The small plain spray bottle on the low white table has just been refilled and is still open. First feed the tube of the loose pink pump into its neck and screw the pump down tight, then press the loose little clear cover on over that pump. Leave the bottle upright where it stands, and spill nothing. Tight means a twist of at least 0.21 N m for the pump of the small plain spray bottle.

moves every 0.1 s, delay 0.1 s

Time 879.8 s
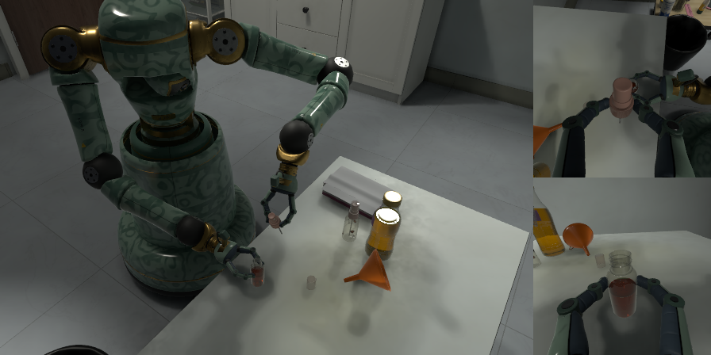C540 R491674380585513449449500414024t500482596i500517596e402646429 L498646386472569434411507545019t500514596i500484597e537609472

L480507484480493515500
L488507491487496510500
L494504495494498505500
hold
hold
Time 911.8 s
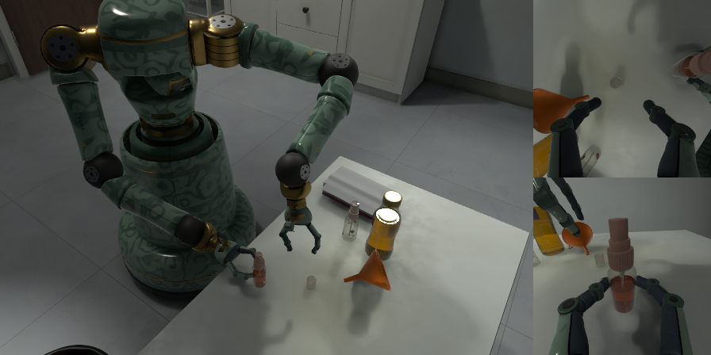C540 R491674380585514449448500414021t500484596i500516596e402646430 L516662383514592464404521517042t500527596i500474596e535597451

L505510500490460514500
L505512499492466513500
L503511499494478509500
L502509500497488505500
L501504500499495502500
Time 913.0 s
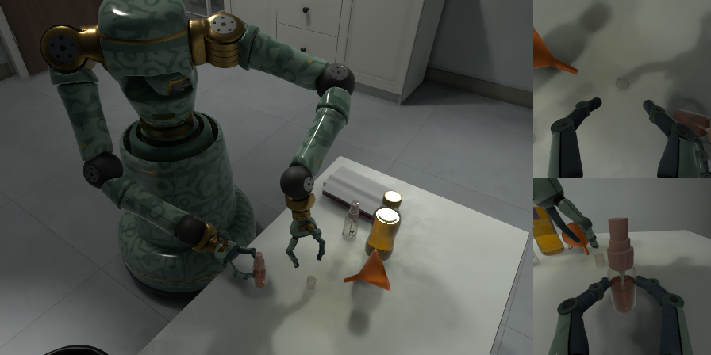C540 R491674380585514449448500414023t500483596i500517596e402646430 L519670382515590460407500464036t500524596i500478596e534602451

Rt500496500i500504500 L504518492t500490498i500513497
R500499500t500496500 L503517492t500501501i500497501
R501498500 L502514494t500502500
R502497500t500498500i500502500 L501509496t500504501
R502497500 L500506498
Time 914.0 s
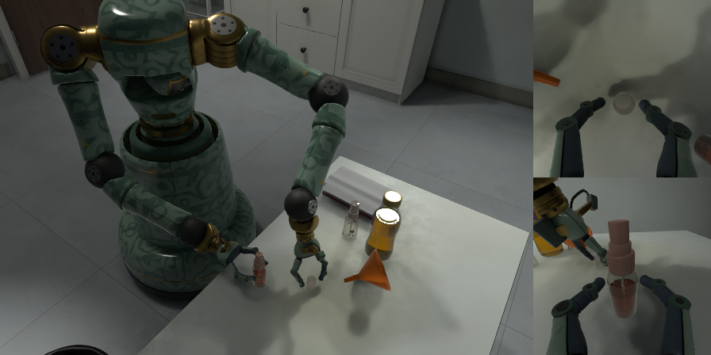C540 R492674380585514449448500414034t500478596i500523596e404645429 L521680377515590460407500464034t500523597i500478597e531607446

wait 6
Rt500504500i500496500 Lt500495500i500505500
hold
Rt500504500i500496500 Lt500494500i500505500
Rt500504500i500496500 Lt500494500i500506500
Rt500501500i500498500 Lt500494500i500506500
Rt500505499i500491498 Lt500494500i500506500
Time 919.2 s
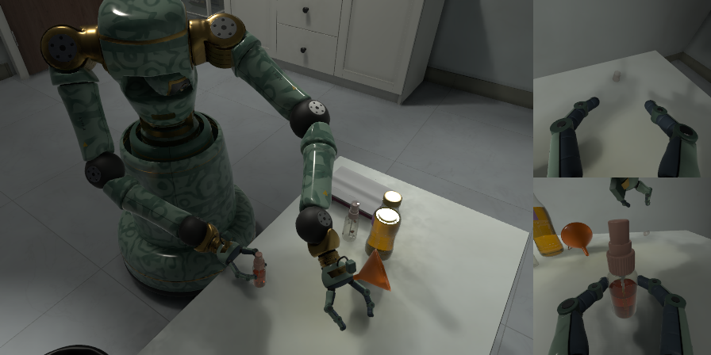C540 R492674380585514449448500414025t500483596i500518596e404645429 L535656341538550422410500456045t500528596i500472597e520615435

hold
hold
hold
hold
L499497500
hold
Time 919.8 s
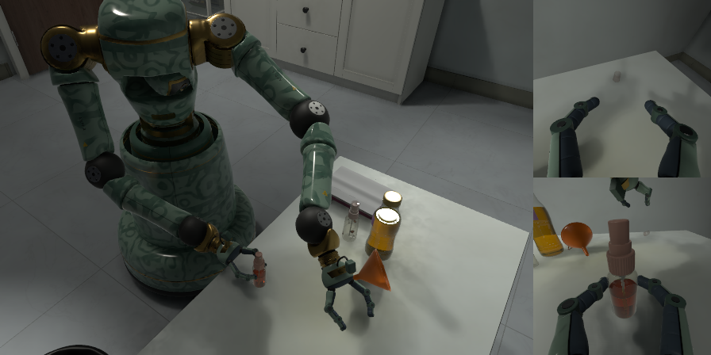C540 R492674380585514449448500414025t500483596i500518596e404645429 L535655340538550422410500456045t500528596i500472597e520615435

hold
Rt500510497i500486496 L502493506503504498500t500502500i500498500
Rt500504499i500494499 L505485512507509496500t500505500i500494500e514490510
Rt500499500i500501500 L509476520513517494500
Rt500497500i500502500 L513470528519524491500i500496500
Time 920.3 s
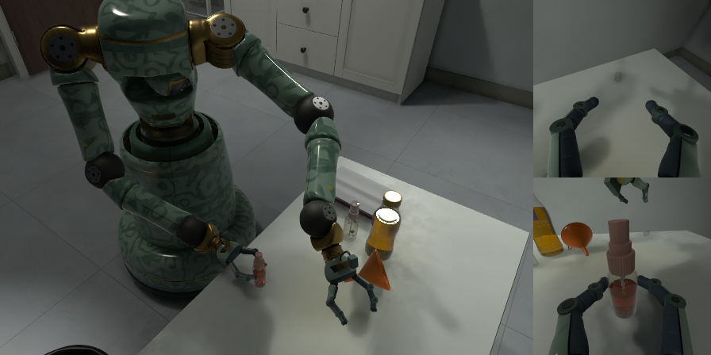C540 R492674380585514449448500414026t500482596i500519597e403645429 L536651344533554423406507465051t500531596i500469597e526609440

Rt500496500i500504500 L516468536522528489500
Rt500490500i500509500 L518469540523529489500
Ri500508500 L518471542523530490500
Rt500494500i500505500 L517474543523531490500
L518478543523531489500
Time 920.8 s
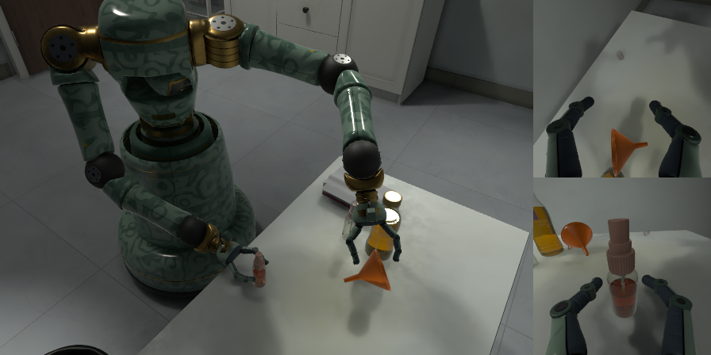C540 R492674380585514449448500414044t500472596i500527597e403645429 L546636364509580440407528523055t500533596i500467597e537593454

L519480544523531489500
L520483545523530489500
L520487545523529489500
L519491545520526490500
L518495542516521492500
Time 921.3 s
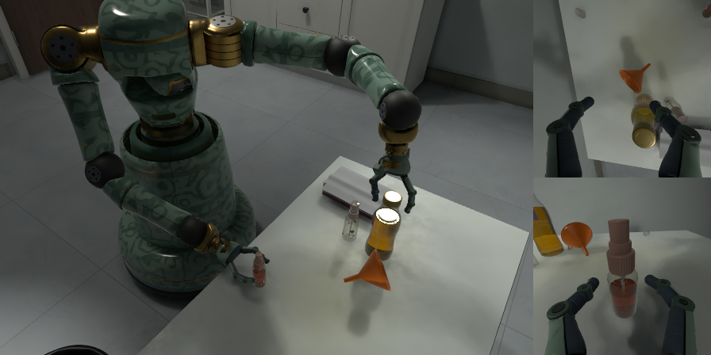C540 R492674380585514449448500414045t500471596i500528597e403645429 L557628388503597476441521578055t500533596i500467597e539588461

L513497532510513495500
L508499521505506498500
L504499511
hold
hold
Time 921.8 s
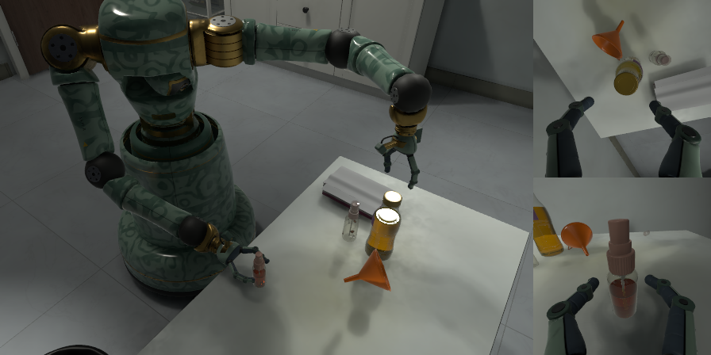C540 R492674380585514449448500414045t500471596i500528597e403645429 L563627401506599488457513589055t500533596i500467597e540588466

hold
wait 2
Re501502500 L499502500
R500498501e500509505 L499505500e500505497
Re501516511 L499508501e500509498
Re504520517 L499510501e501511498
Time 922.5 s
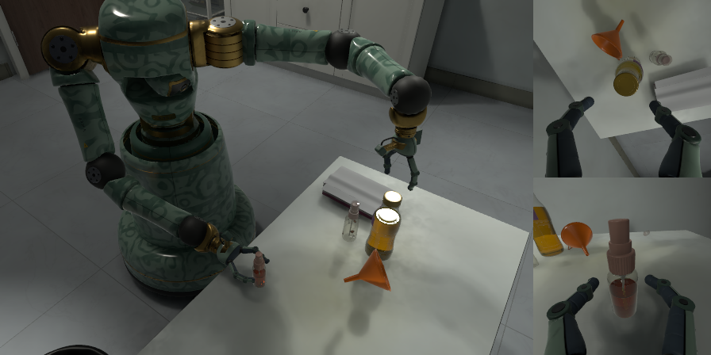C540 R493674380585514449448500414045t500471596i500528597e404649432 L563629401506599488456514589055t500533596i500467597e540590466

Re507520519 L499510501e501512498
Re507516516 L499507501e501510498
R498499500e506510510 L499504501e500507498
Re503504504
hold
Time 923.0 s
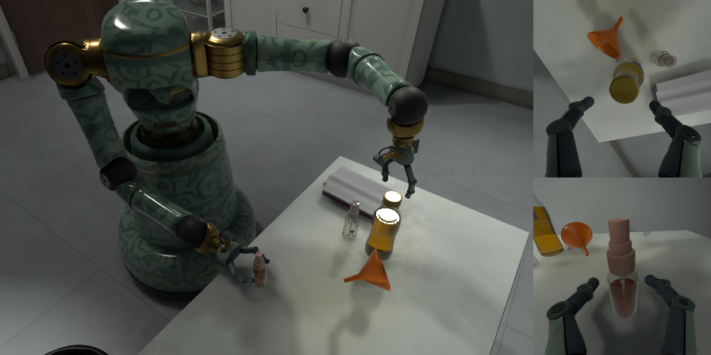C540 R492674379585514449448500414045t500471596i500528597e406657439 L563634401506599488456514589055t500533596i500467597e541594467

hold
L499504500500500499500t500498501
L499510500t500493500i500507500
L498516499t500498500i500503500
L498519499t500496500i500506500
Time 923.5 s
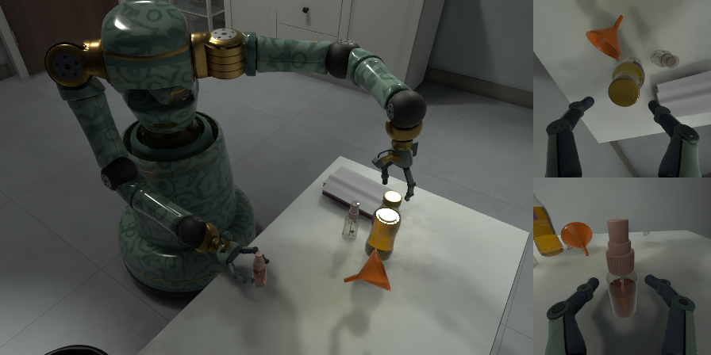C540 R492674380585514449449500414045t500471596i500528597e406656439 L563637400506599488456514589049t500529596i500469597e540595466

L499518500t500504500i500500499
L499515500t500498500i500507499
L499511500t500502500i500498500
L499507501
L500503501
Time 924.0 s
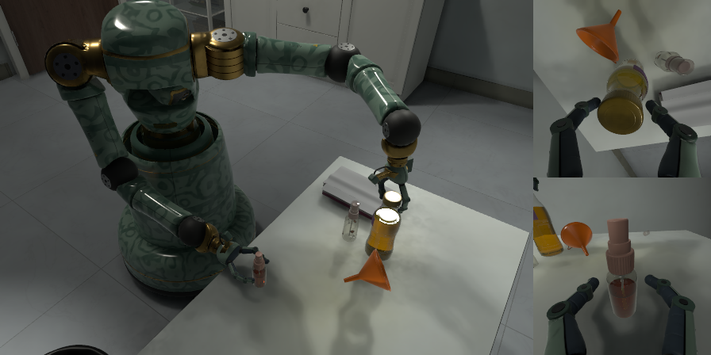C540 R492674380585514449449500414045t500471596i500528597e406656439 L562645400506599488457514589046t500530596i500473597e540596466

hold
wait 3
Lt500495500i500505500
hold
Li500505500
Lt500495500i500505500
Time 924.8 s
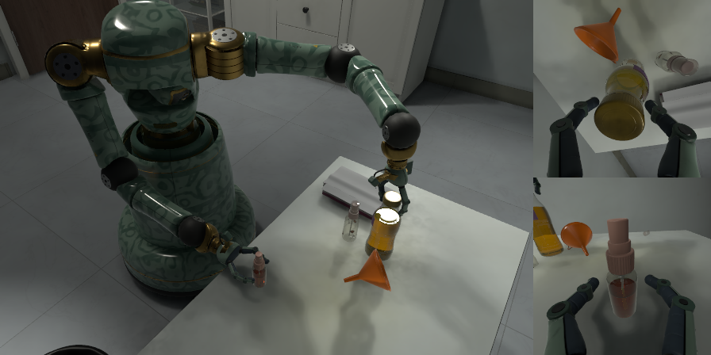C540 R492674380585514449449500414045t500471596i500528597e406656439 L563646400506599488457514589042t500527597i500474597e540597466

Lt500495500i500505500
Lt500495500i500505500
Lt500501500i500505500
Lt500498499i500502499
Lt500488497i500515496
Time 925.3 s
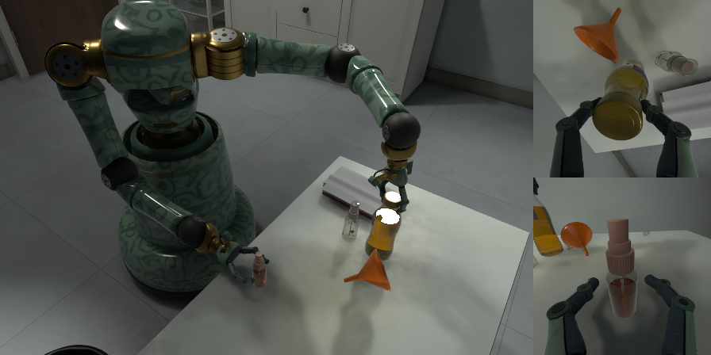C540 R492674380585514449449500414045t500471596i500528597e406656439 L563646400506599488456514589034t500524597i500479597e540597466

Lt500481494i500521492
Lt500483495
Lt500484495i500522492
L499497501t500484495i500523491
L499495501t500483495i500524491
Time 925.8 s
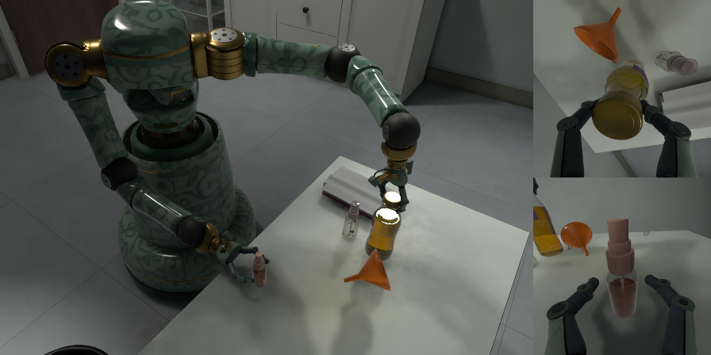C540 R492674380585514449449500414045t500471596i500528597e406656439 L563646400506599488457514589030t500521596i500480597e540597466

L499491500i500525490
L499487500t500479492i500529486
L499487501t500476490i500532483
L499488501t500474487i500535479
L499491501t500471485i500537475
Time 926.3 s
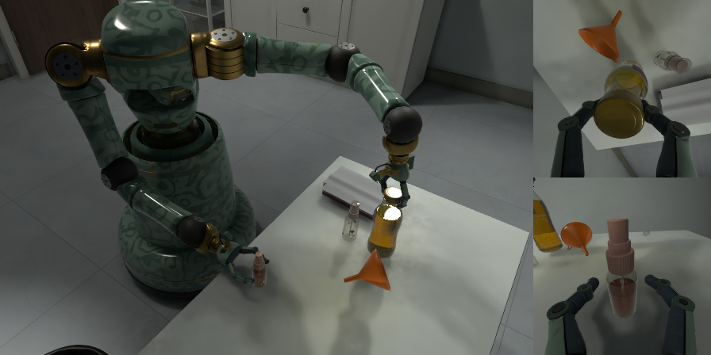C540 R492674380585514449449500414045t500471596i500528597e406656439 L563642400506599488456514589028t500520596i500481596e540596466

Lt500470483i500539472
hold
Lt500471484
hold
hold
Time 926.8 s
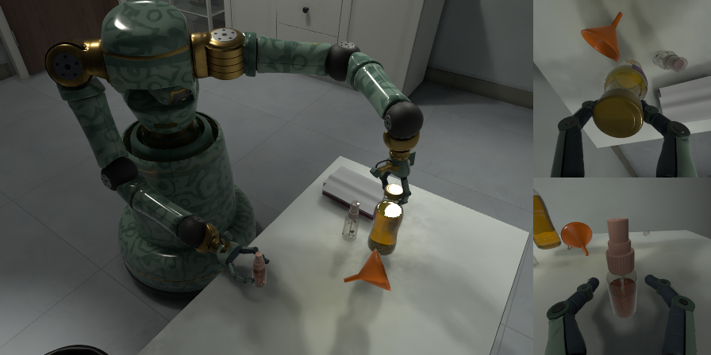C540 R492674380585514449449500414045t500471596i500528597e406656439 L563641400506599488456514589027t500519596i500481596e540596466

hold
hold
L498498500
hold
hold
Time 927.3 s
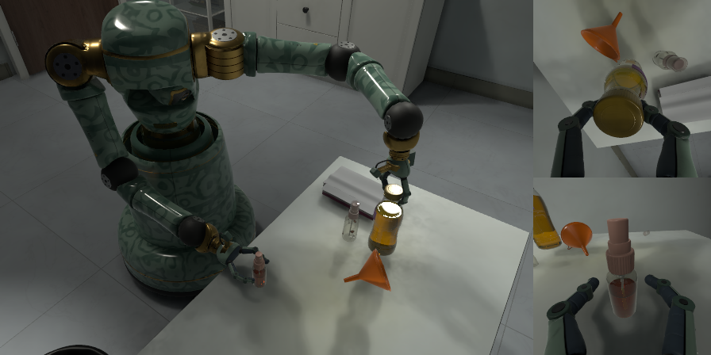C540 R492674380585514449449500414045t500471596i500528597e406656439 L562641400506599488457514589027t500519596i500481596e540596466

hold
L500494501
L500489501
L500482501
L501477501501500501500
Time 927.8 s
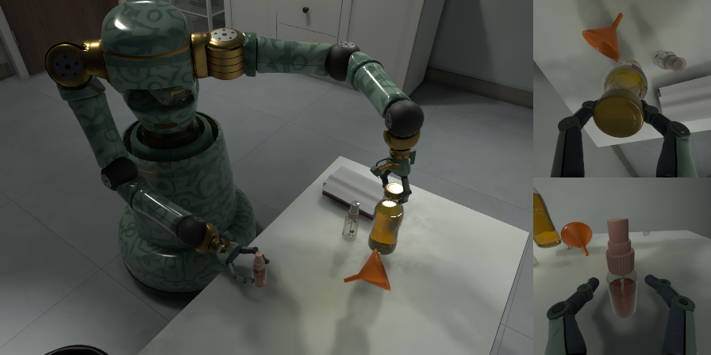C540 R492674380585514449449500414045t500471596i500528597e406656439 L563638400506599488456514589027t500519596i500481596e540595466

L501473501
L500472500501500501500
L500471497
L498471493500500501500
L496474487
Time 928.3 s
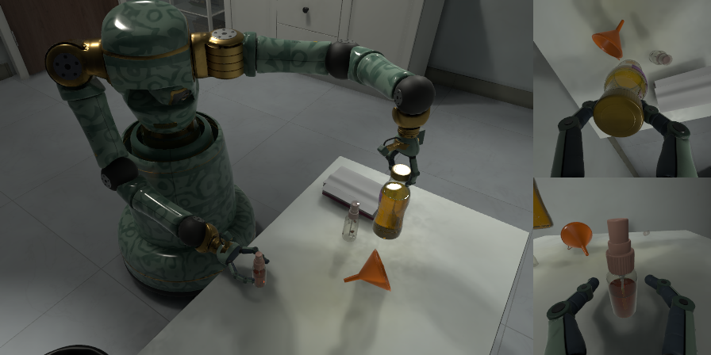C540 R492674380585514449449500414045t500471596i500528597e406656439 L563625399505599489456512589027t500519596i500481596e540592462

L493477481499500499500
L490481477497500498500
L487485475494500497500e495493482
L484489475491500496500
L482492475489500494500
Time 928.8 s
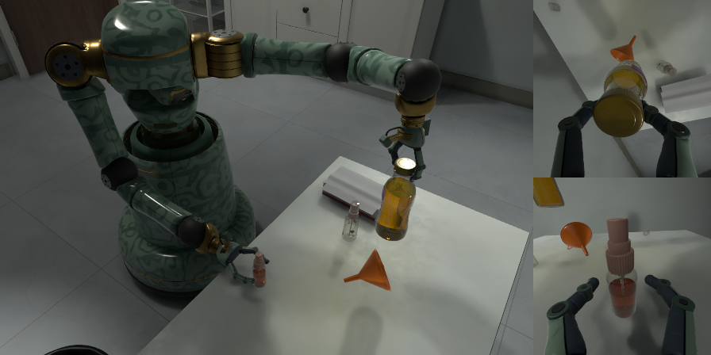C540 R492674379585514449449500414045t500471596i500528597e406656439 L560616389506599485457516589027t500519596i500481596e538590453

L481496475487500493500
L481499475486500493500
L481503476486500494500
L482507476486501494500
L484510477486500493500
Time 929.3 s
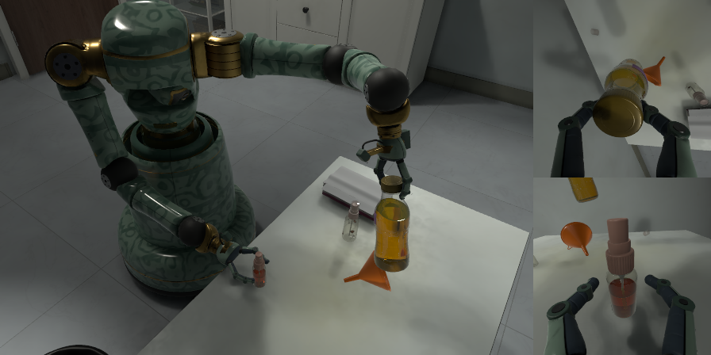C540 R492674379585514449449500414045t500471596i500528597e406656439 L549616373518590460460544581027t500519595i500481596e537592451

L485512477487500493500
L486514478487500494500
L487516479488500494500
L488519480488500494500
L490521481488500494500
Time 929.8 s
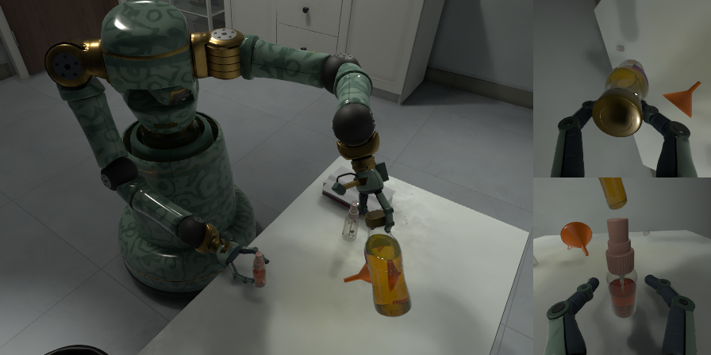C540 R492674379585514449449500414045t500471596i500528597e406656439 L542624360528576441467565568027t500519595i500481596e536597448

L491522482489500495500
L492523483489500495500e494511489
L493525483489500494500
L495525484490500495500
L497524485492500496500
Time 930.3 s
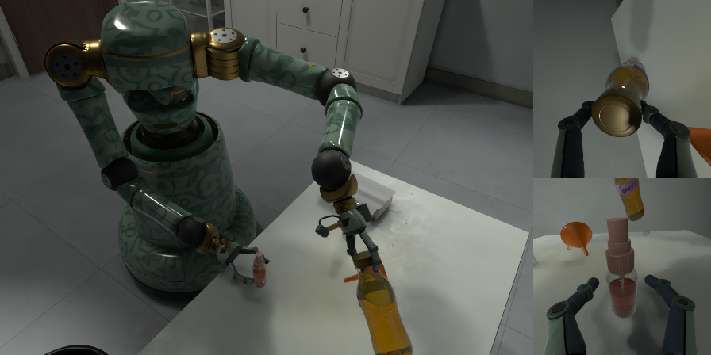C540 R492674380585514449449500414045t500471596i500528597e406657439 L538638349534559427474580553027t500519595i500481596e533604442

L498521485494500497500t500472486i500539471
L499515488496500498500
L500508493
L500502497
L499499500499500499500
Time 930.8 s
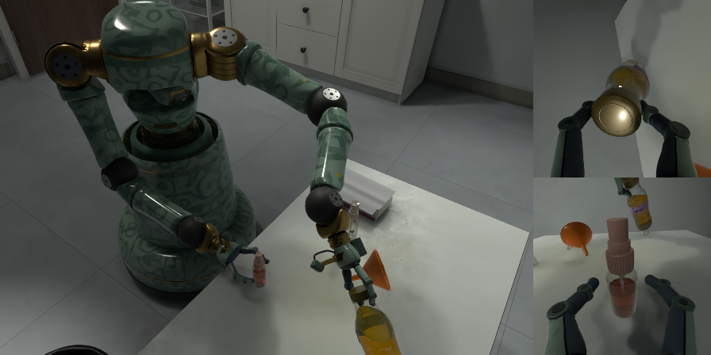C540 R492674379585514449449500414045t500471596i500528597e406657439 L538647343536553423476585548027t500519595i500481596e529609437

hold
hold
L499497501499500499500
hold
hold
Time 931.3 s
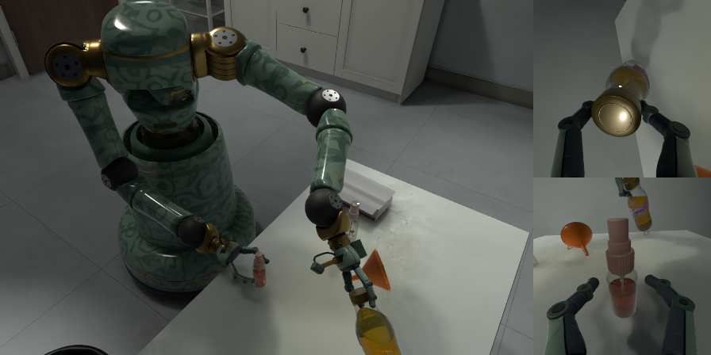C540 R492674380585514449449500414045t500471596i500528597e406656439 L538647342537553423477585547027t500519595i500481596e529610437

hold
L500497499497501499500
L501496498496501499500
L502496495494501499500
L503496492493501498500
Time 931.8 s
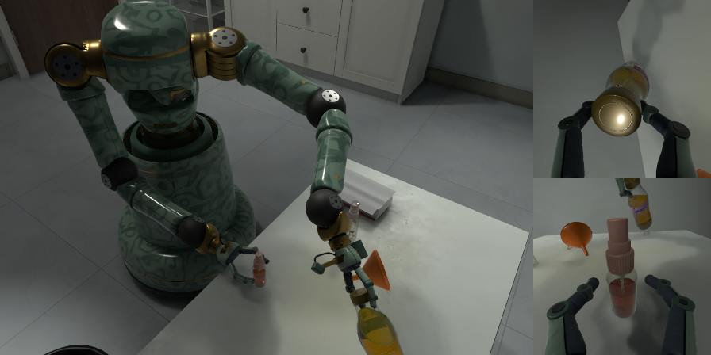C540 R492674379585514449449500414045t500471596i500528597e406656439 L539646341536550421478587545027t500519595i500481596e528610437

L504497489494501498500
L506499487496500498500
L506501485496500498500
L506500485496500498500
L506501487
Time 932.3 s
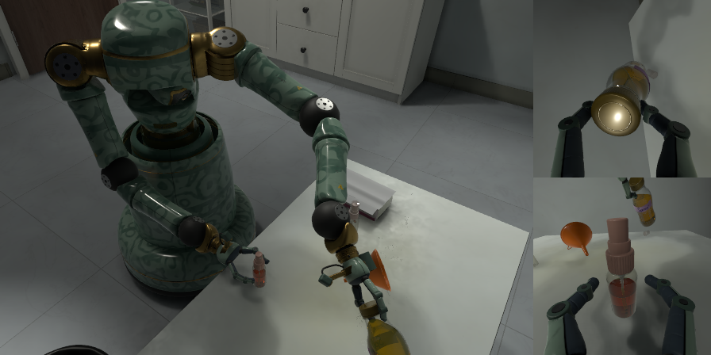C540 R492674379585514449449500414045t500471596i500528597e406657439 L542647334537542417481591537027t500519595i500481596e522613431

L505502489497500499500
L503504493
L502506496
L501506499499500499500
L499506500
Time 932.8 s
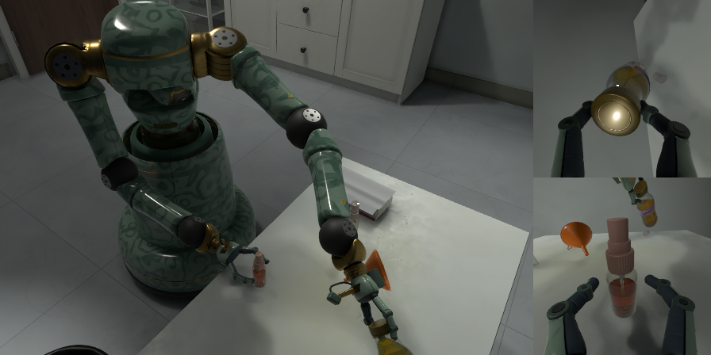C540 R492674379585514449449500414045t500471596i500528597e406657439 L544650329537540416482592535027t500519595i500481596e516615425

L499505501
L499502501
L499499501
hold
hold
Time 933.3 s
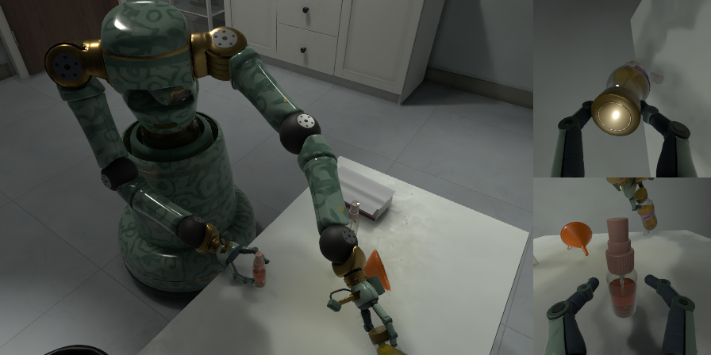C540 R492674379585514449449500414045t500471596i500528597e406657439 L545653328537539416482592535027t500519595i500481596e514616424

hold
hold
hold
L499497502
L499496503
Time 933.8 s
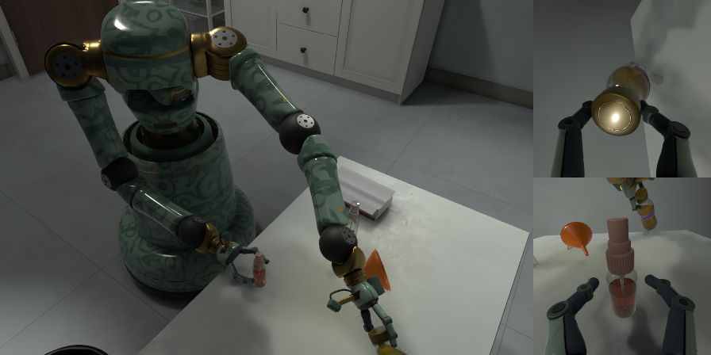C540 R492674379585514449449500414045t500471596i500528597e406657439 L545653328537539416482592535027t500519595i500481596e514616424

Li500539470
hold
hold
L500498502499501500500
L500499502
